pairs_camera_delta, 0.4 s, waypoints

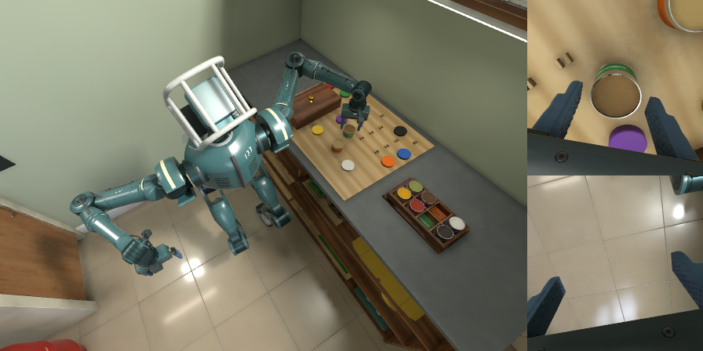R -377 340 908, 8 51 86, 86 -47 20, 110. L 410 -229 1119, 10 51 85, -96 -17 22, 66. Base. Camera 947, -10 -51 -86

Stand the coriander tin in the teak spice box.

R: position x=+0 y=+0 z=+0 | L: position x=+1 y=+7 z=+11 rotation rx=-0.1 ry=+0.0 rz=-0.1 grip=-28 | base forward=+0 left=+0 turn_left=+0.0
